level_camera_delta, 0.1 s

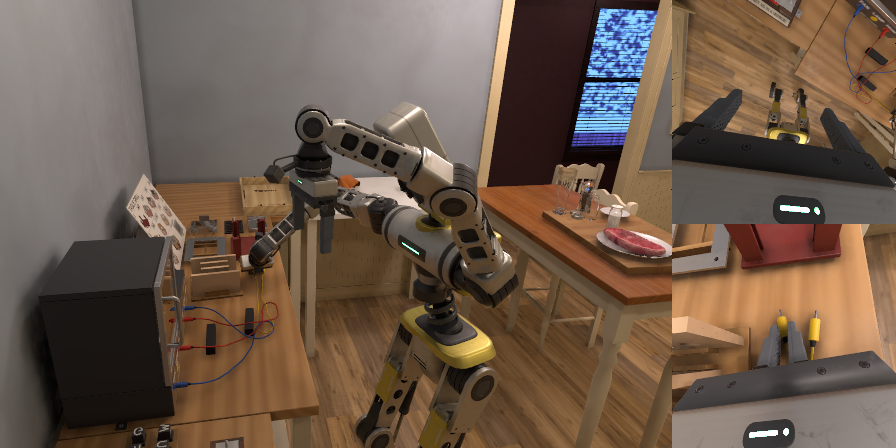R -281 843 1615, -27 70 66, 93 0 38, 11. L -35 367 857, 0 100 0, -46 0 89, 110. Base. Camera 858, 1 37 93, 100 -3 0

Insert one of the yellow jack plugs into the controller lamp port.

R499502500499500500489 L499500500500500500500 B500500500
